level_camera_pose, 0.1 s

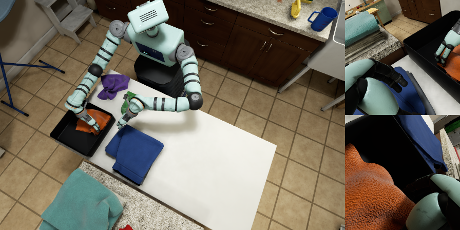R -483 1172 394, -11 99 -13, 77 0 -64, 71, tips 13 -2 104, 18 81 105, 4 81 105. L -281 1070 391, -32 93 20, 52 0 85, 45, tips 13 -10 105, 18 -68 106, 3 -68 106. Base. Camera 2014, 1 93 37, 100 -1 0
R379793348489599487577500436071t500500500i500500500m500500500 L430767348468593520552500585045t500500500i500500500m500500500 B500500500

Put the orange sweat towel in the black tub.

R379793349489599487577500436071
